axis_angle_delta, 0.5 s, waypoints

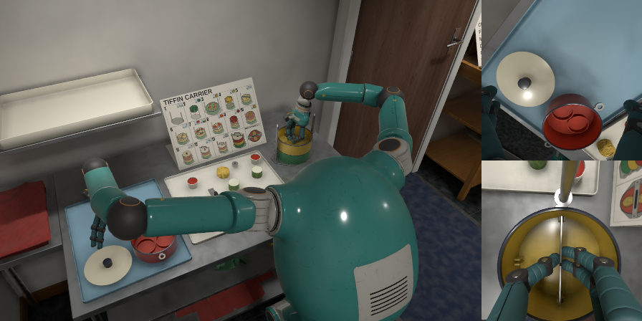R 537 -182 889, 5 18 -98, 99 8 7, 0, tips 0 -10 145, 12 7 145, -12 5 145. L 371 588 910, 1 -1 -100, 71 -70 1, 126, tips 0 96 131, 12 -95 133, -12 -95 133. Base. Camera -517 538 1844, 69 -31 -65, -42 -91 -1

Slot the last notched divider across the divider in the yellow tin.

right position: 0.0 0.1 -0.1; gripper: 0.3; thumb: 0.0 -0.1 0.0; index: 0.0 0.2 0.0; middle: 0.0 0.2 0.0
left position: 0.0 0.0 0.0; thumb: 0.0 -0.1 0.1; index: 0.0 0.0 0.0; middle: 0.0 0.0 0.0
base: 0.0 0.0 0.0
